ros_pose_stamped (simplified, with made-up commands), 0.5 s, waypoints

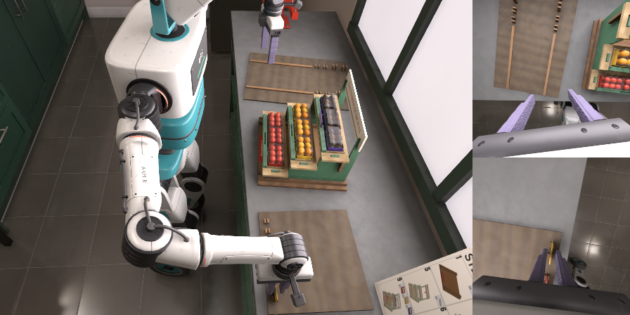R 436 -479 868, 0 0 -100, -98 -19 0, 20. L 330 350 1029, 0 0 -100, 34 -94 0, 86. Base. Camera 331 -782 1816, -5 61 -79, 99 13 4
right_pose: {position: {x: 0.4358, y: -0.4788, z: 0.8681}, orientation: {x: -0.771, y: 0.637, z: -0.002, w: 0.001}}
right_gripper: {position: 0.0204}
left_pose: {position: {x: 0.3302, y: 0.3495, z: 1.0294}, orientation: {x: -0.985, y: -0.173, z: -0.001, w: 0.002}}
left_gripper: {position: 0.0861}
base: {forward: 0.0000, left: 0.0000, turn_left: 0.000}

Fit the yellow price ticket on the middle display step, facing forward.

right_pose: {position: {x: 0.4361, y: -0.4784, z: 0.8685}, orientation: {x: -0.771, y: 0.637, z: -0.002, w: 0.001}}
right_gripper: {position: 0.0142}
left_pose: {position: {x: 0.3302, y: 0.3496, z: 1.0291}, orientation: {x: -0.985, y: -0.173, z: -0.001, w: 0.002}}
base: {forward: 0.0000, left: 0.0001, turn_left: 0.000}
